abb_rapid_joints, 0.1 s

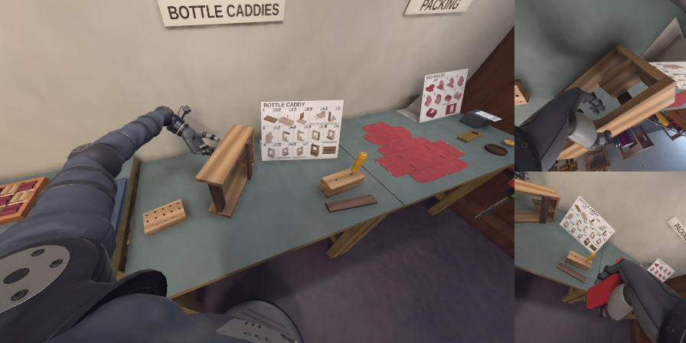R joints 97 77 -62 106 100 -86 3, 471 -359 443, 0 0 -100, 88 48 0, 32, tips -5 22 121, 23 65 124, 6 72 125, -12 76 122, -27 68 109. L joints 69 54 -72 44 133 -91 79, 592 365 216, 6 -100 -1, 0 -1 100, 40, tips 15 -20 124, 24 -75 126, 7 -74 125, -10 -40 66, -21 -39 59. Torso joints 743. Base. Head 20 47. Camera 126 27 654, 64 23 -73, 34 -94 0
T_ROB_R: MoveAbsJ [97.4,77.2,-61.9,105.5,100.1,-86.3,3.2], vmax, fine, tool0;
T_ROB_R: g_MoveTo 31.9;
T_ROB_R: Set_thumb [-5.3,21.8,121.2];
T_ROB_R: Set_index [23.1,65.2,123.9];
T_ROB_R: Set_middle [6.0,72.1,124.9];
T_ROB_R: Set_ring [-11.9,75.9,122.3];
T_ROB_R: Set_little [-27.4,68.3,109.4];
T_ROB_L: MoveAbsJ [68.5,53.7,-71.7,43.9,132.6,-90.9,78.5], vmax, fine, tool0;
T_ROB_L: g_MoveTo 40.0;
T_ROB_L: Set_thumb [14.9,-19.6,124.0];
T_ROB_L: Set_index [23.6,-74.5,125.5];
T_ROB_L: Set_middle [6.5,-74.5,125.4];
T_ROB_L: Set_ring [-9.7,-40.0,65.7];
T_ROB_L: Set_little [-21.1,-38.8,59.2];
Set_torso [743.0];
Set_base [0.0,0.0,0.0];
Set_head [19.8,47.0];

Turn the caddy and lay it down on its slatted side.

T_ROB_R: MoveAbsJ [97.6,77.2,-61.8,105.5,100.1,-86.5,3.3], vmax, fine, tool0;
T_ROB_R: g_MoveTo 17.0;
T_ROB_R: Set_thumb [7.7,54.6,112.8];
T_ROB_R: Set_index [21.0,49.3,117.9];
T_ROB_R: Set_middle [5.5,59.9,120.2];
T_ROB_R: Set_ring [-11.1,71.6,121.7];
T_ROB_R: Set_little [-27.3,68.8,109.4];
T_ROB_L: MoveAbsJ [67.7,54.4,-71.3,48.0,132.6,-88.5,80.7], vmax, fine, tool0;
T_ROB_L: Set_thumb [15.1,-19.4,124.0];
T_ROB_L: Set_index [23.6,-75.1,125.3];
T_ROB_L: Set_middle [6.5,-74.6,126.1];
T_ROB_L: Set_ring [-9.8,-40.1,65.1];
T_ROB_L: Set_little [-20.8,-38.7,59.3];
